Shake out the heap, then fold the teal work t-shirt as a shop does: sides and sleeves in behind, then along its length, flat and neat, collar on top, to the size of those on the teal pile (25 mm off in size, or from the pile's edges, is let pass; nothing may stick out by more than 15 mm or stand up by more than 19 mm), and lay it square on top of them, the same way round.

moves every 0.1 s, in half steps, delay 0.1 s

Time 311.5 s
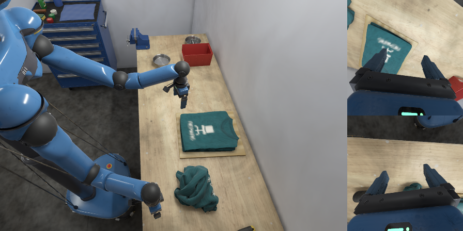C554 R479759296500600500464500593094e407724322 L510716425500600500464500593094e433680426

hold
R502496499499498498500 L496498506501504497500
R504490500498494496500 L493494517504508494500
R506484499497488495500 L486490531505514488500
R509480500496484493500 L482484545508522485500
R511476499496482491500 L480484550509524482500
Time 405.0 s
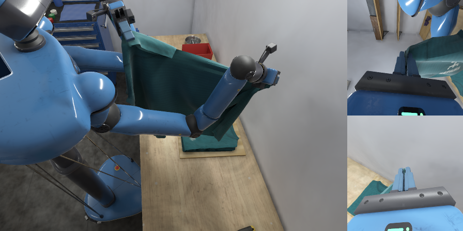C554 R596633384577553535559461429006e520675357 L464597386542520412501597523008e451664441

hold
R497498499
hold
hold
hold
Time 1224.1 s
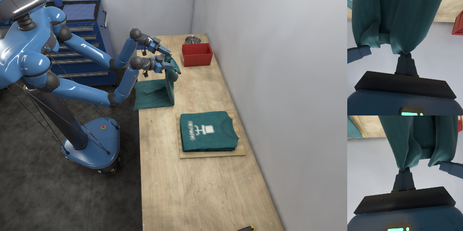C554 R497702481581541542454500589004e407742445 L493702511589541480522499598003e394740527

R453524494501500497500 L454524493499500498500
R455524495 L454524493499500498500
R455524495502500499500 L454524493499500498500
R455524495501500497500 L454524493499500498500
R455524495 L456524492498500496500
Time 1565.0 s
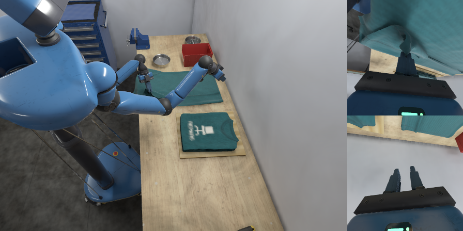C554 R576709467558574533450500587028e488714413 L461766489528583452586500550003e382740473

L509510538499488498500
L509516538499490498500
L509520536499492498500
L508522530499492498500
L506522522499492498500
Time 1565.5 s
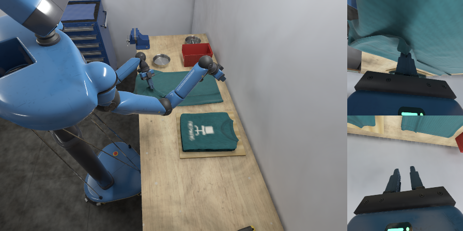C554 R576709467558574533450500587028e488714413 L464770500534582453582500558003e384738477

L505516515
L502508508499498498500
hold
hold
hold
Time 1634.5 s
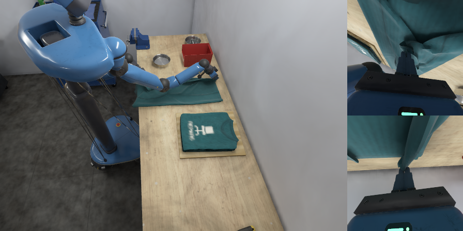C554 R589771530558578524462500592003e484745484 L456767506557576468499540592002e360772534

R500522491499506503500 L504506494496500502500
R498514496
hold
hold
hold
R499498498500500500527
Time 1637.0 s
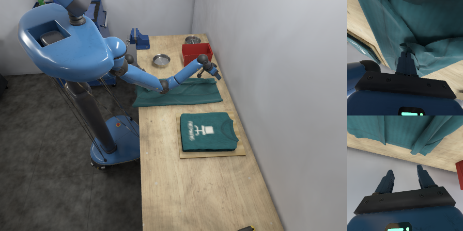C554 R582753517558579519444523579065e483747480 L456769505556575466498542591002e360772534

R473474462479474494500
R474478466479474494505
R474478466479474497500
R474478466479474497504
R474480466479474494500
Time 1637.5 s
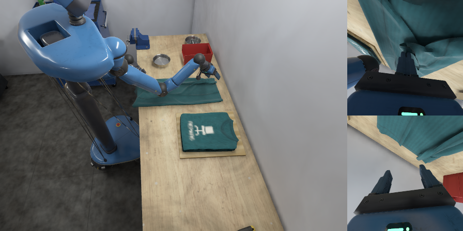C554 R575746507558580517429539559074e482749477 L456769505556575466498542591002e360772534

R474482464479474494505
R474484464480476496500
R474486464480476496504
R472488465480474496500
R472490465480474496504
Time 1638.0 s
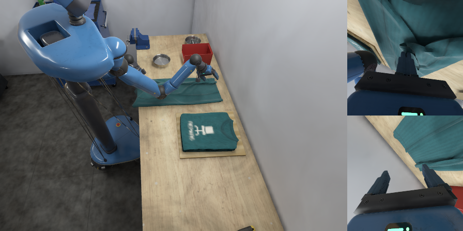C554 R567741497558580516420552529087e479752472 L456769505556575466498542591002e360772534

R472490465480474496500
R472492465480476496500
R477496471483480497500
R483500479488486497500
R491500491493492499500
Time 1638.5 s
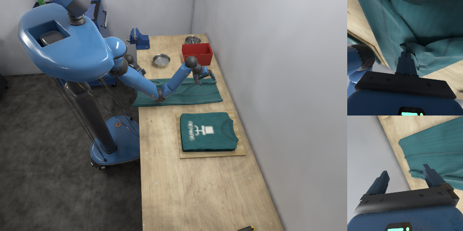C554 R560739488557580515418558503091e478754469 L456769505557575466498542591002e360772534

hold
hold
R500500500
hold
L505494496499498503500
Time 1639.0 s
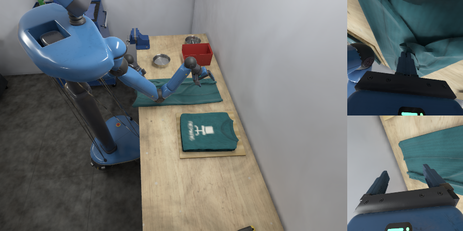C554 R559739487557581514419558498091e477755468 L456769505557575466498542591002e360772534

L508490489
L514486484498498505500
L519484480497498508500
L522490476497498508500
L521496474499498507500
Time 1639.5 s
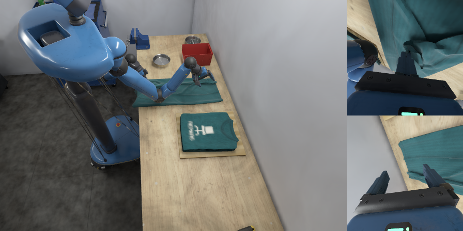C554 R559739487557581514419558498091e477755468 L460766501553577466494543590002e367771533

L522500476499496507500
L522502476499496507500
L517504480499498507500
L510504488
L504502494499500503500
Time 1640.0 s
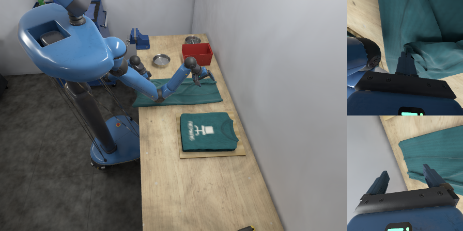C554 R559739487557581514419558498091e477755468 L465766495549581467489543589002e376769530

L501500497
hold
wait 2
L499500503500498500500 B500500499
L498500505 B500500497
L499500507500498500500 B500500495
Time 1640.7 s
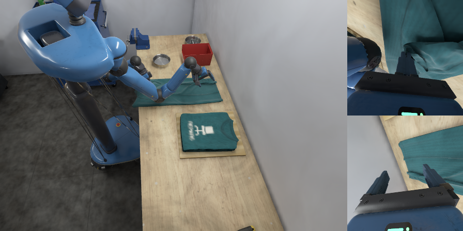C554 R559739487557581514419558498091e477755468 L466767495548581467488544589002e376769529

L499500507500498500500 B500500494
L500498509500496500500 B500500493
L499498512500496500500 B500500492
L498500514500496500500 B500501490
L498500514500496500500 B500501489
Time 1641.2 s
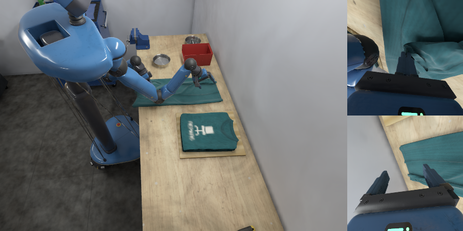C554 R559739482558581513419558501091e476755465 L466766495548581467488544589002e377769530

L499498516500494500500 B500500487
L498498519502494499500 B499500486
L498500519502494499500 B499500485
L498500519500492500500 B500500484
L497500521500492500500 B500501483
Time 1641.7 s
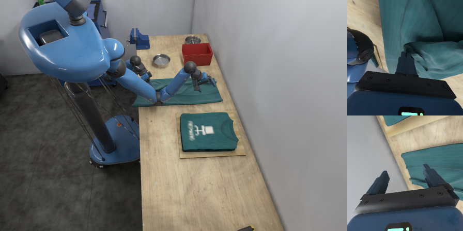C554 R559740473558581510419558504091e475755460 L466766495549581467489543589002e377769531

L497500526500492500500 B500501482
L497500526500492500500 B500500481
L497500526500492500500 B500500480
L497500526500492500500 B499501479
L498500528500492500500 B499501478
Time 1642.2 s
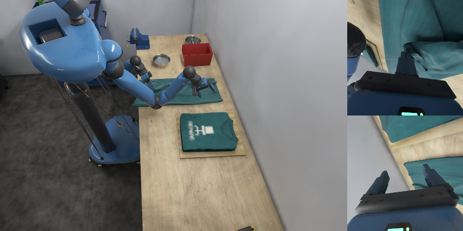C554 R558739460559581506419558510091e473755453 L466767495549581467488544589002e378770533

L496500529500490500500 B499500478
L494498529500490500500 B500500477
L497498530500490500500 B500501477
L498500532501490502500 B500501476
L497500530501490502500 B499501476
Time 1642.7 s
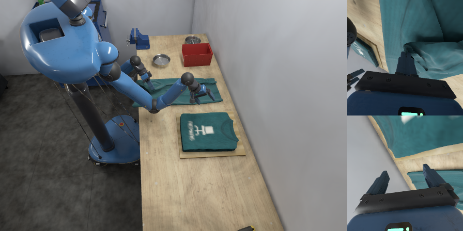C554 R554740442559581500421558518091e469755443 L466766495549581467488544589002e380771534

L497500530502490499500 B499501476
L495500531502490499500 B499500476
L495500531500490500500 B500500476
L497500530500490500500 B500501476
L498500532500490500500 B500501475
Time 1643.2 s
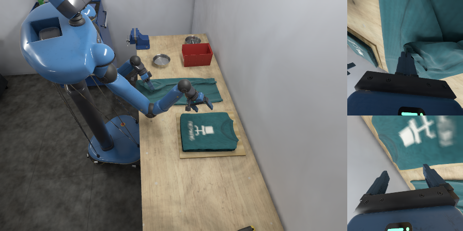C554 R549739426559581495423558525091e465755434 L465767495549581467488544589002e381772536

L496500533500490500500 B500500476
L495500531500490500500 B499500477
L496500529500490500500 B499501477
L498498528500490500500 B500501477
L496498529500492500500 B500501478
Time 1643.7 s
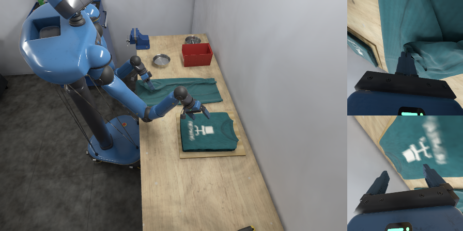C554 R543740411558581490425558531091e460755428 L466767495549581467488544589002e381772537

L498500528500492500500 B499500479
L497500526500492500500 B499500479
L496500524502492499500 B500501480
L496500524502492499500 B500501481
L498500523500492500500 B500500482
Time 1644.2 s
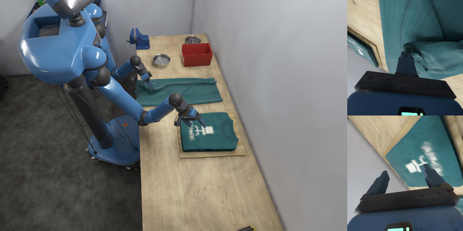C554 R536740397557581485428558538091e454755420 L465767495549581467489543589002e382772539

L500500522500492500500 B500500483
L499500521500492500500 B500501485
L498500519500494500500 B499501486
L497498517500496500500 B499500487
L496498515500496500500 B500500488
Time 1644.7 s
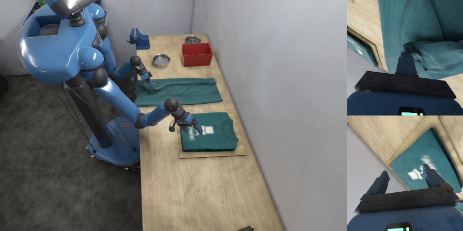C554 R531740388556581482430558542091e451755416 L466767495549581467488544589002e383773539

L498500514501494502500 B500500489
L502500513 B500500490
L500500509500496500500 B500500492
L497500508 B500500493
L497500508 B500500495
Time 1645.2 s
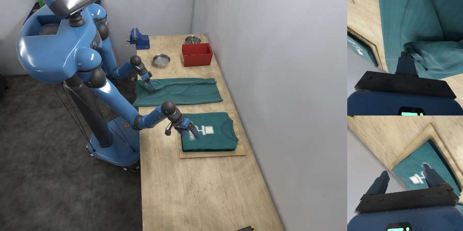C554 R527740381555581479432558545091e448755413 L466766495549581467488544589002e384773540

L498500505500498500500 B500500497
B500500498
hold
L500498500
hold
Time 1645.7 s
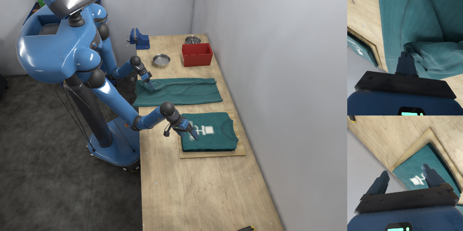C554 R525739380555581479433558546091e447755412 L466767495549581467488544589002e383773540

hold
R499498503
R498498510497494499500 L499498498
R499496521493486499500 L501498497
R498494537489476501500 L503498496
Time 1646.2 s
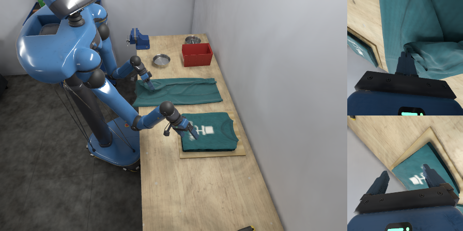C554 R525739382556580479431559541091e447755413 L466766495549581467488544589002e384773540

R497492548487470500500 L502498495501498502500
R497492553487468500500 L501496493
R498494555487468500500 L501496493
R497494557487468500500 L503498492498498501500
R496494560487468500500 L503500492
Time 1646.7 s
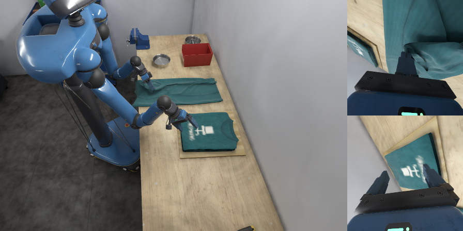C554 R524737395561578486423563513091e445757417 L466766493548581468487543589002e386772539

R497494562486470498500 L504500494
R497496562486470498500 L502498495501498502500
R496498564487468500500 L501498493
R497498566487468500500 L502500490
R495498567487468500500 L503500492500498500500
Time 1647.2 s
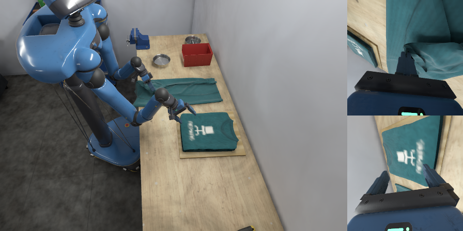C554 R523736412565576494425563481091e444759423 L467766491548582468485543589002e388772537

R496498569486468498500 L503500492
R496498573488468497500 L503500492499498503500
R497500575488468497500 L503502492499496503500
R497500575488468497500 L505502491
R497500580486468498500 L504502489500496500500
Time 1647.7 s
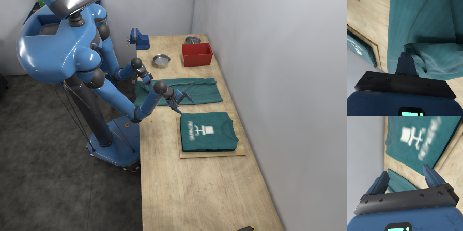C554 R522736432567575504436560452091e442761431 L468766489548582469482543588002e389772536

R496500582486468498500 L503502492501496502500
R496500582488470497500 L503504492
R497500566490474498500 L503504492500498500500
R497500548493482499500 L502502495
R499498525497490499500 L501500497
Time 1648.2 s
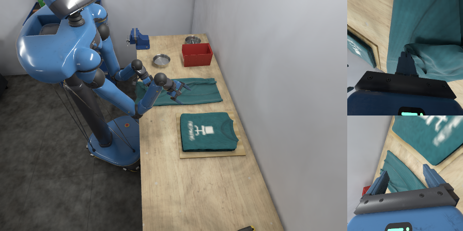C554 R521736452566574513453553430091e441761439 L469767486548583471480543588002e391772535

R499498507
hold
hold
L500500500
hold
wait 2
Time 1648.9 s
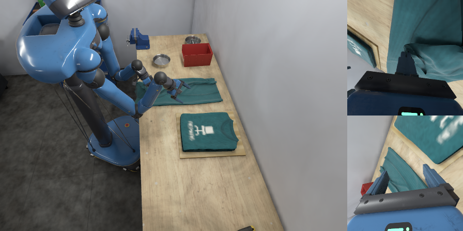C554 R521736454565574515455553428091e441761440 L469767486548583471480543588002e391772535

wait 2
R500496500
R500490500e498492501 L500500500e495490503
R500484500e496484500 Le490484507
R500480500e496482500 Le486480509
R498478501e498480501 L498502501e485480510
R500474500e498476501 Le483476511
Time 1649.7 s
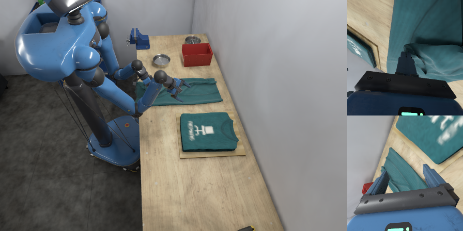C554 R521733454566574515456553428091e442758440 L469767486548583471480543588002e389769536

R500470500e498470501 Le481470511
R500466500e497466499 Le481466511
R499464498e497464499 Le479464512
R499462498e498462501 Le479462512
R498460501e498460501 Le481460511
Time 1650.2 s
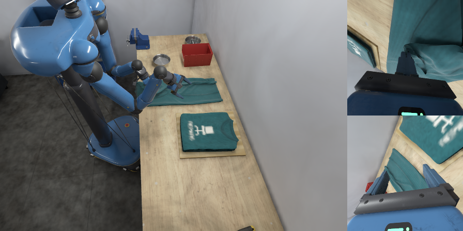C554 R521724454565574515456553428091e442749440 L469767486548583471480543588002e384761540

R498458501e501460502 Le483460511
R500456500e503460501 Le483460511
R500456500e503458501 Le485460510
R500456500e503458501 Le486458509
R500456500e503458501 Le488458508
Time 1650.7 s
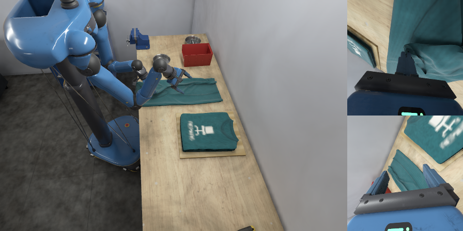C554 R521713454565574515455553428091e442738440 L469767486548583471480543588002e379750543

R500456500e501458502 Le488458508
R500458500e498460501 Le490458507
R500462500e497462499 Le492458506
R500464500e496462500 Le491460504
R500466500e493464499 Le493460504
